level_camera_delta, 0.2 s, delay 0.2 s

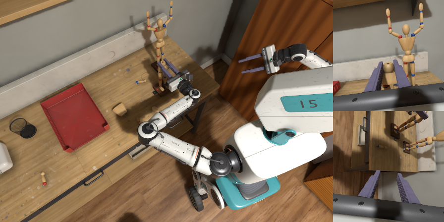R 435 814 709, -65 71 29, -36 -61 71, 50. L -4 802 714, -60 -3 80, 80 0 60, 30. Base. Camera 1040, 2 88 47, 100 -2 0

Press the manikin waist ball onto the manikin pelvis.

R499501501500500500500 L498501500496500498490 B500500500
